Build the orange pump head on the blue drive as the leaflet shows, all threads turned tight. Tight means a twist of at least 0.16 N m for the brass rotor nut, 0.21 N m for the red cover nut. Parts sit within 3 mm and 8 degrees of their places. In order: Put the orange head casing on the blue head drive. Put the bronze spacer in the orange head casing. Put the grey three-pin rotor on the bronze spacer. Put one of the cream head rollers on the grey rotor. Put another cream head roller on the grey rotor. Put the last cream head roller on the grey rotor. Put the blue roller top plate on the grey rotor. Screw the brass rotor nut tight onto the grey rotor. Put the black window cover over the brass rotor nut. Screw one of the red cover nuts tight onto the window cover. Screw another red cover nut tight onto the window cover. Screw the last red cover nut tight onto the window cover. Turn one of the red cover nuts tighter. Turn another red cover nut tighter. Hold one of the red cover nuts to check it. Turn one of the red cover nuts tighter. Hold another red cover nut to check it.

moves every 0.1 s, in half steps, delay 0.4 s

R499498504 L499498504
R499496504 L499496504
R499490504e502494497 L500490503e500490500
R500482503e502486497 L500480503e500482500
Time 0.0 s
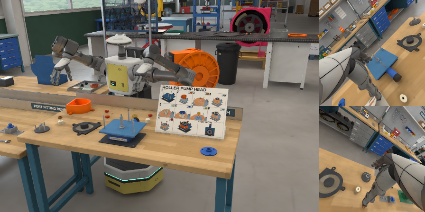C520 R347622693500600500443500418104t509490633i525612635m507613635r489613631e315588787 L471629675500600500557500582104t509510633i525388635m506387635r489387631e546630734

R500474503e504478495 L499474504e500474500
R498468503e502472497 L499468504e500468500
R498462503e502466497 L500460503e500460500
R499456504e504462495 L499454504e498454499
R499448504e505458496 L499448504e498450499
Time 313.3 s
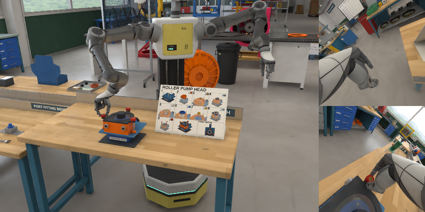C520 R417655634500600500400500504011t515531634i516569635m507548568r489547560e404554690 L665619694500600500482500598024t514477634i516421635m507453580r489456572e678525796

R500496500500564500500t503534486
R500496500500534500500t503534486
Rt503534486
Rt503534486
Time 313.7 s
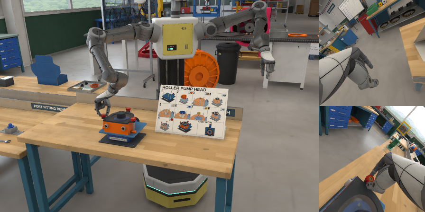C520 R417655634500600500401500516011t515531634i516568635m507548568r489547560e405555690 L665619694500600500482500598024t514477634i516421635m507453580r489456572e678525796

R500496503t503534486
Rt503534487
Rt503534487
Rt503534486
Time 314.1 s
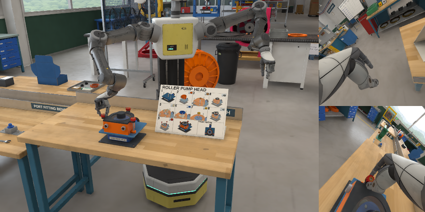C520 R417655633500600500407500537011t515531634i517569635m507548568r489547560e408558687 L665619694500600500482500598024t514477634i516421635m507453580r489456572e678525796

Rt503534486
Rt503534486
Rt503534487
Rt503534487
Rt503534486
Rt503534486
R502496504500506500500t502527491i504477491
R502494504500528500500t500509498i501492498
R500496503500550500500t500499500i499500500
R500496503500560500500i499500500
R502498504502558501500t500500499i499500500
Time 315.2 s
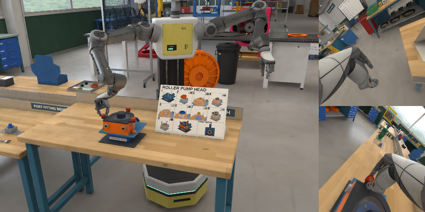C520 R417655633500600500407500537011t515531634i517569635m507548568r489547560e408558687 L665619694500600500482500598024t514477634i516421635m507453580r489456572e678525796

R500498503500536500500t500499500
R500498503t500497500i500501499
Rt499493500i500506499m500499504r500499503
Rt499492500i500511500m500499506r500497506
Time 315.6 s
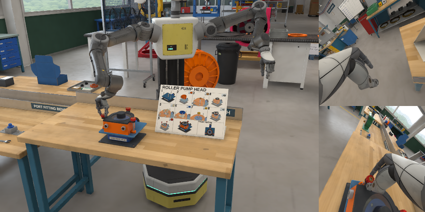C520 R417655633500600500426500567015t515529634i517572636m507548568r489547560e411561685 L665619694500600500482500598024t514477634i516421635m507453580r489456572e678525796

Ri500509500m500500506r500497507
Rt500498500i500503500m500500507r500498507
Ri500499500m500500506
Rr500500503
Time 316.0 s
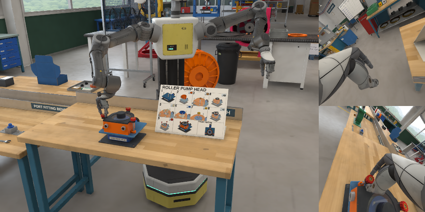C520 R418655633500600500434500575021t514524634i516576635m507548570r489546562e412563684 L665619694500600500482500598024t514477634i516421635m507453580r489456572e678525796

R498500503m500500502
hold
hold
hold
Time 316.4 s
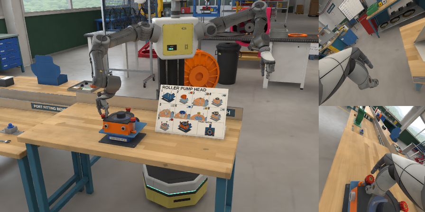C520 R418655633500600500434500575027t514521634i516581635m507547578r489543570e412563684 L665619694499600500482500598024t514477634i516421635m507453580r489456572e678525796

R500500503500468500500
R500500503500434500500
R499496504500422500500
R498492503500428500500
R499480502500456500500
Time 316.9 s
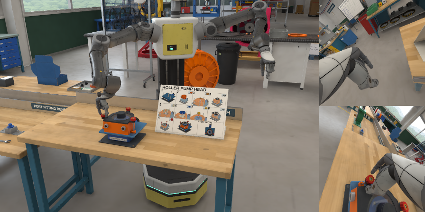C520 R417655633500600500434500575027t514521634i516581635m507547580r489544571e412563684 L665619694500600500482500598024t514477634i516421635m507453580r489456572e678525796

R502466501500484500500
R507458500500488500500
R514458498500478500500t500501500i500499500
R525468493500470500500t500504500i500497500
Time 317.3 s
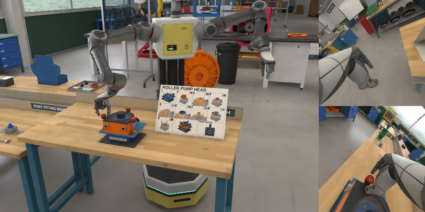C520 R417655634500600501405500531027t514521634i516581635m507547580r489544571e407557688 L665619694499600500482500598024t514477634i516421635m507453580r489456572e678525796

R534480491500466500500t500501500i500499500
R538488489500466500500
R540490487500464500500
R541494488498464499500e514486488
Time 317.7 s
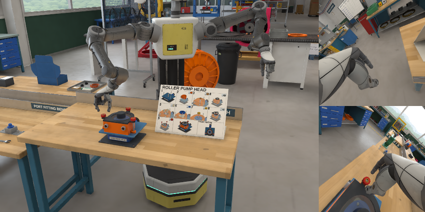C520 R419647633500600500401500516027t514521634i517580635m507547580r489544571e405551690 L665619694499600500482500598024t514477634i516421635m507453580r489456572e678525796

R541496488498464499500e514488488
R540496490500464500500e508500493
R540496490500464500500e508500493
R540500490498464499500
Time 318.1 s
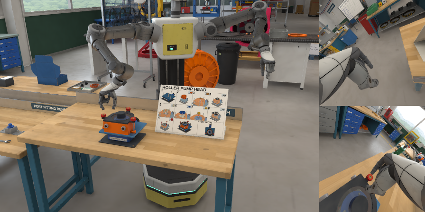C520 R427644630500600501401500489025t514522634i517579635m507547580r489544571e406549690 L665619694499600500482500598024t514477634i516421635m507453580r489456572e678525796

R541500488498464499500
R541500488500464500500
R540502487500464500500
R540504487498464499500
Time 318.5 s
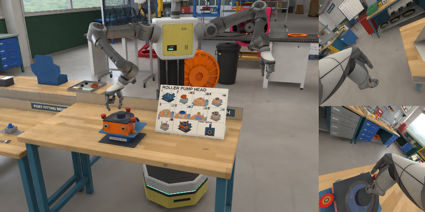C520 R436643627499600500408500462025t514522634i517579635m507547580r489544571e407547688 L665619694499600500482500598024t514477634i516421635m507453580r489456572e678525796

R540504490498464499500
R540504490500464500500
R538506489500464500500
R537510490500464497500
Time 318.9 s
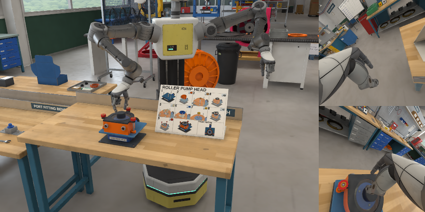C520 R446644624499600500422500438025t514522634i517579635m507547580r489544571e409547686 L665619694499600500482500598024t514477634i516421635m507453580r489456572e678525796

R534514491500464497500
R529522491498466499500
R522532494498472499500
R511536498498484499500
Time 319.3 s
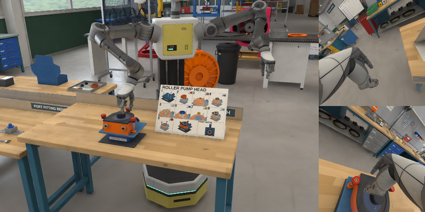C520 R455645621499600500442500418025t514522634i517579635m507547580r489544571e411547685 L665619694499600500482500598024t514477634i516421635m507453580r489456572e678525796

R500534500
R496520502
R498504503500500500500
hold
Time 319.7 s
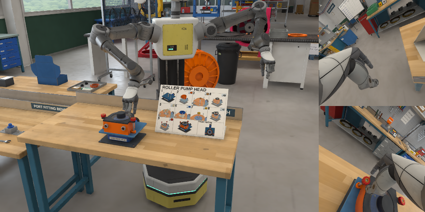C520 R462651618500600500464500407025t514522634i517579635m507547580r489544571e412550684 L666619694499600500482500598024t514477634i516421635m507453580r489456572e678525796

Rt500501500i500499500
Rt501505500i500496500
Rt501508500i499492500
Rt502510500i500490500
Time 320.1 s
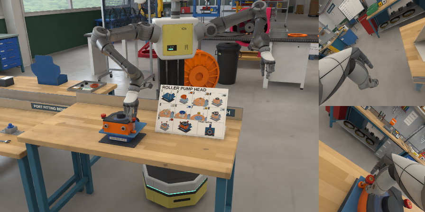C520 R462655618500600500467500406025t514522634i517579635m507547580r489544571e413553683 L665619694499600500482500598024t514477634i516421635m507453580r489456572e678525796

Rt502511500i501489500
Rt500500499i501498500
Rt501511496i502487496m500500499r500500499
Rt502524491i504475490m500500496r500500497
Rt503532488i505468486
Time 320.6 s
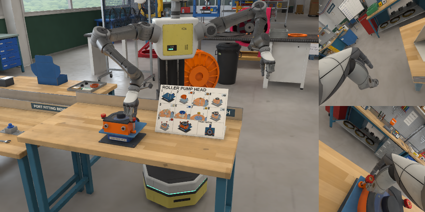C520 R462655618500600500467500406015t515529634i516573636m507547580r489544571e413553683 L666619694499600500482500598024t514477634i516421635m507453580r489456572e678525796

Rt503532488m500500497r500500497
Rt503532488i504469487m500500497r500500497
Rt503532488m500500497r500500497
Rt504532487m500500497r500500497
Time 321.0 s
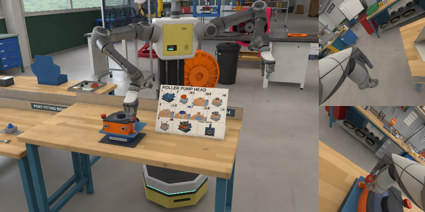C520 R462655618499600500467500406012t515530634i517571635m507547578r489544570e413553683 L665619694499600500482500598024t514477634i516421635m507453580r489456572e678525796

R500498503t504532487m500500497r500501497
Rt504532487m500500497r500501497
R500498503500508500500t504532487i503468486m500500497
R500498503500544500500t504532487m500501497r500501498
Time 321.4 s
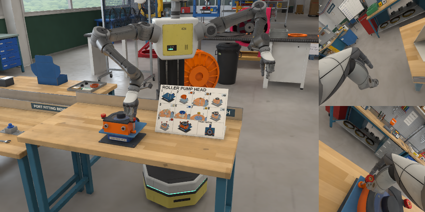C520 R462655618500600500467500406011t515531634i519570635m507547574r489544566e413553683 L665619694499600500482500598024t514477634i516421635m507453580r489456572e678525796

R500498503500576500500t504531488i503468486e549518464
R502498501500560500500t505532488r500501499
Rt505531488r500501499
Rt505531488i505470487
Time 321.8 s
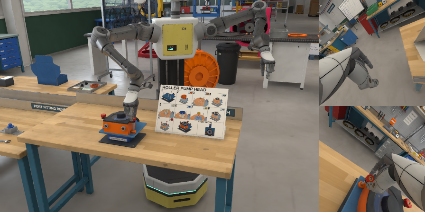C520 R462655618499600500465500406011t515531634i519570635m507547570r489545562e413553683 L665619694500600500482500598024t514477634i516421635m507453580r489456572e678525796

Rt505531488
Rt505531488
Rt505531488
R499498504500508500500t505531488
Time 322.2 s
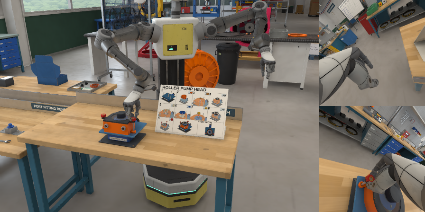C520 R462655618500600500433500426011t516532634i517569635m507548568r489546560e420555678 L666619694499600500482500598024t514477634i516421635m507453580r489456572e678525796

R498498503500540500500t505531488
R498498503500568500500t505530488
R500498503500552500500t505531487
Rt505531487
